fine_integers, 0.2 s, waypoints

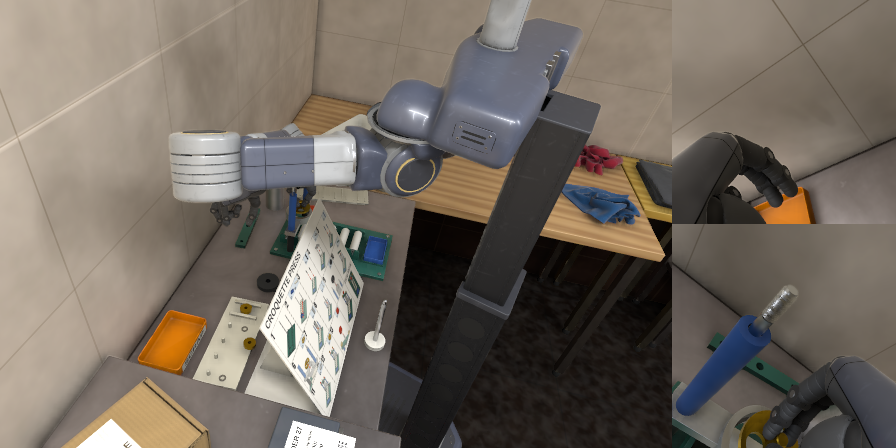R 450 -83 937, 3 -1 -100, 95 30 3, 2, tips 15 37 124, 24 52 125, 5 56 125, -10 43 56, -22 41 51. L 422 217 1079, 0 0 -100, -87 -50 0, 32, tips 15 -23 124, 23 -70 125, 6 -70 125, -10 -40 66, -21 -39 59. Base. Camera -123 825 1744, 34 -69 -63, -85 -52 10
45019,-8269,93689,18375,25048,128,171,1550,3749,12385,2381,5239,12509,543,5600,12513,-987,4289,5620,-2173,4144,5119,42222,21738,107867,-27199,15705,88,3237,1495,-2284,12426,2347,-7024,12547,597,-7018,12492,-1003,-4047,6573,-2119,-3942,5917,0,0,0

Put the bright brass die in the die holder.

44992,-8128,93359,17758,25398,315,13,1651,4816,11984,2201,4711,12315,540,4918,12204,-1017,4237,5585,-2102,4046,5219,42261,21773,107839,-27200,15707,92,3196,1529,-2361,12448,2364,-7116,12473,592,-7022,12488,-1015,-4039,6546,-2079,-3917,5885,37,-17,4
